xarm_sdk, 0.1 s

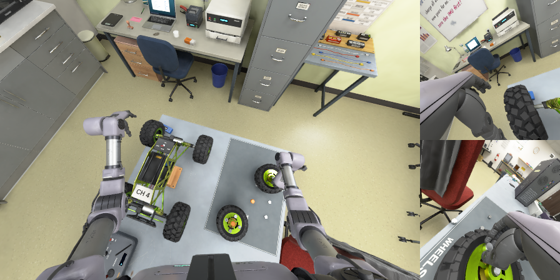R 266 -426 857, 1 1 -100, -94 35 0, 15, tips 15 32 124, 22 62 125, 5 60 126, -11 40 66, -27 38 59. L 593 424 1073, 0 0 -100, -100 0 0, 96, tips 15 12 123, 26 -105 124, 5 -106 125, -16 -106 122, -40 -102 103. Base. Camera 216 -2 1773, 36 -1 -93, -4 -100 0
right.set_servo_cartesian([265.6, -425.7, 857.3, -179.8, 0.4, -110.6])
right.set_gripper_position(129)
right.move_thumb(14.8, 31.6, 124.4)
right.move_index(21.8, 62.0, 125.2)
right.move_middle(5.0, 60.3, 125.6)
right.move_ring(-11.3, 39.9, 65.9)
right.move_little(-27.1, 38.0, 59.1)
left.set_servo_cartesian([592.8, 424.5, 1073.1, -180.0, 0.1, -90.0])
left.set_gripper_position(850)
left.move_thumb(15.0, 12.0, 123.1)
left.move_index(25.9, -105.4, 124.4)
left.move_middle(5.0, -106.2, 125.3)
left.move_ring(-16.1, -106.3, 121.7)
left.move_little(-39.7, -102.0, 103.2)
base.move(0.0, 0.0, 0.0)

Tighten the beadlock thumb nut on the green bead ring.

right.set_servo_cartesian([265.5, -425.9, 857.1, -180.0, 0.0, -108.4])
right.set_gripper_position(0)
right.move_thumb(14.8, 30.6, 124.4)
right.move_index(21.8, 57.0, 125.2)
right.move_middle(5.0, 59.3, 125.6)
right.move_ring(-11.4, 39.7, 65.8)
right.move_little(-27.2, 38.0, 59.2)
left.set_servo_cartesian([592.5, 424.0, 1072.8, -180.0, 0.0, -90.0])
base.move(0.1, -0.2, 0.0)
